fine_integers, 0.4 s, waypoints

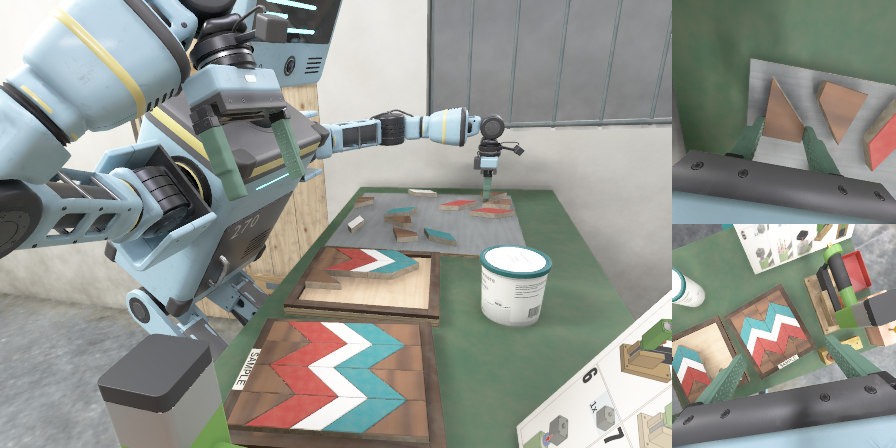R 399 -332 331, 33 -8 -94, -1 -100 8, 110. L 559 610 37, -1 0 -100, 8 -100 0, 53. Base. Camera 670 -705 444, -42 83 -36, 90 42 -7
39939,-33164,33090,30188,60,5106,11000,55888,61010,3660,31376,1327,-135,5347,0,0,0

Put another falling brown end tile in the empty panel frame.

39929,-33176,33093,30191,60,5109,11000,55347,59445,6409,31377,1321,-125,5050,-17,-8,0
